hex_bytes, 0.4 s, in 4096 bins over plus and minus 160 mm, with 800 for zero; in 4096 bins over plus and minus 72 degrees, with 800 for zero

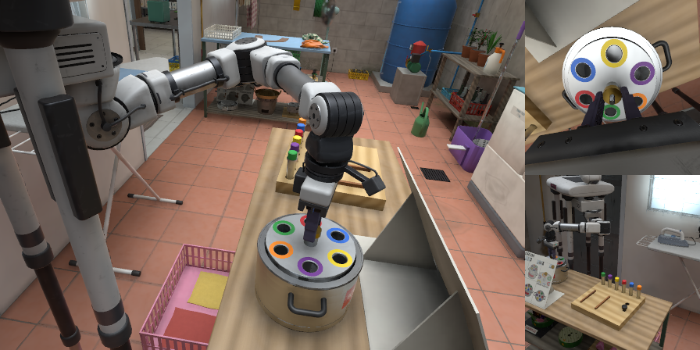R 120 398 471, 0 100 1, -36 0 -93, 31. Base. Camera 570, 4 52 85, 100 -7 0

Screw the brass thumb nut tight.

8057FC8027F4802D20CF9800800800
